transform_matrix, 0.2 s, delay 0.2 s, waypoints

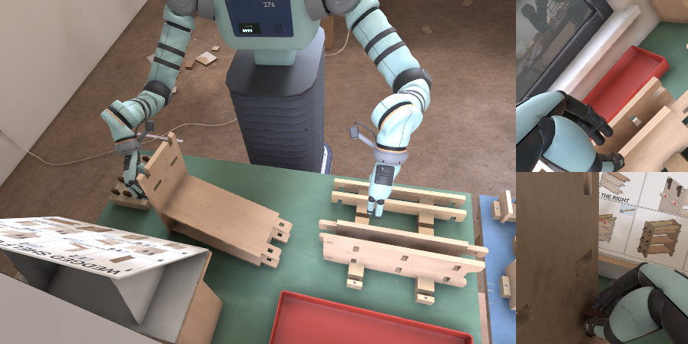R 627 -174 997, 11 55 -83, 99 -15 3, 4, tips 12 32 104, 17 48 104, 3 49 105. L 590 357 1004, 0 0 -100, -100 4 0, 20, tips 12 -23 104, 18 -56 106, 4 -56 105. Base. Camera 991 298 1692, -53 -26 -81, -23 96 -15
right matrix: 0.109 0.987 0.114 0.627 0.821 -0.155 0.550 -0.174 0.560 0.034 -0.827 0.997; gripper: 0.004; thumb: 0.012 0.032 0.104; index: 0.017 0.048 0.104; middle: 0.003 0.049 0.105
left matrix: -0.040 -0.999 -0.003 0.590 -0.999 0.040 0.001 0.357 -0.001 0.003 -1.000 1.004; gripper: 0.020; thumb: 0.012 -0.023 0.104; index: 0.018 -0.056 0.106; middle: 0.004 -0.056 0.105
base: 0.000 0.000 0.000

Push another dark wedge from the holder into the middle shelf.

right matrix: 0.111 0.987 0.116 0.630 0.820 -0.157 0.550 -0.175 0.561 0.034 -0.827 0.996; gripper: 0.000; thumb: 0.014 0.051 0.096; index: 0.017 0.037 0.100; middle: 0.003 0.041 0.101
left gripper: 0.019; thumb: 0.013 -0.024 0.104; index: 0.018 -0.055 0.105; middle: 0.003 -0.055 0.104
base: 0.000 -0.001 -0.001
